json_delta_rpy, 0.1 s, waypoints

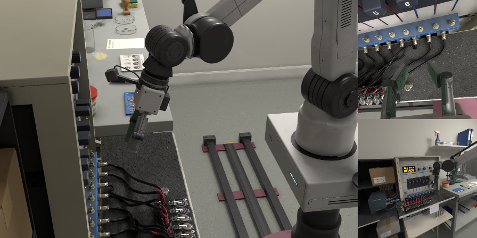R 612 207 119, 36 9 -93, 0 -100 -9, 40. Camera 639 1202 769, -12 -85 -51, -99 14 0

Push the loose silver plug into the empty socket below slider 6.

{"done": true}
